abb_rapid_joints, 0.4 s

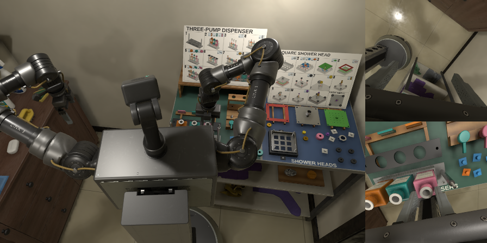R joints 111 25 -120 131 -62 2 21, 399 -187 1003, 0 0 -100, -17 -99 0, 36. L joints 149 60 -132 127 -84 28 -113, 380 420 1166, 0 0 -100, 99 16 0, 110. Torso joints 797. Base. Camera -353 -112 2057, 59 4 -81, -1 -100 -6
T_ROB_R: MoveAbsJ [111.1,25.2,-119.6,131.5,-62.3,1.6,21.4], vmax, fine, tool0;
T_ROB_R: g_MoveTo 35.6;
T_ROB_L: MoveAbsJ [149.1,60.2,-132.0,127.5,-84.0,27.7,-112.7], vmax, fine, tool0;
T_ROB_L: g_MoveTo 110.0;
Set_torso [797.2];
Set_base [0.0,0.0,0.0];

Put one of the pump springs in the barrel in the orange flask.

T_ROB_R: MoveAbsJ [115.8,30.4,-119.6,128.1,-63.9,8.1,13.6], vmax, fine, tool0;
T_ROB_R: g_MoveTo 29.5;
T_ROB_L: MoveAbsJ [148.8,60.0,-132.0,127.4,-83.8,27.5,-112.5], vmax, fine, tool0;
Set_torso [798.2];
Set_base [-0.1,0.0,0.0];
